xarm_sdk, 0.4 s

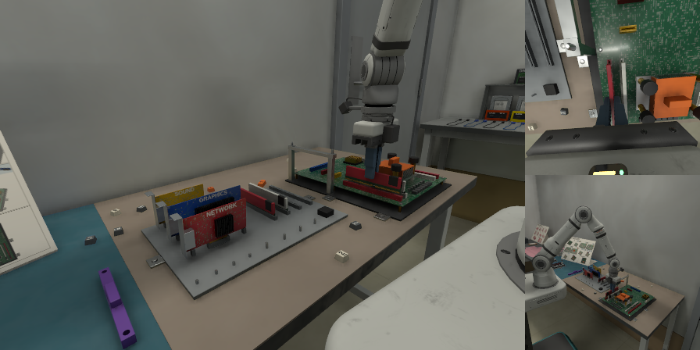R 451 -254 67, 0 0 -100, 12 -99 0, 6. Base. Camera 83 274 268, 81 -50 -32, -54 -84 -3
arm.set_servo_cartesian([450.8, -254.0, 67.0, 179.9, -0.2, 6.6])
arm.set_gripper_position(43)
base.move(0.0, 0.0, 0.0)

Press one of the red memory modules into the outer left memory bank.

arm.set_servo_cartesian([450.9, -254.4, 62.1, 180.3, -0.4, 7.1])
arm.set_gripper_position(0)
base.move(0.2, 0.0, 0.0)
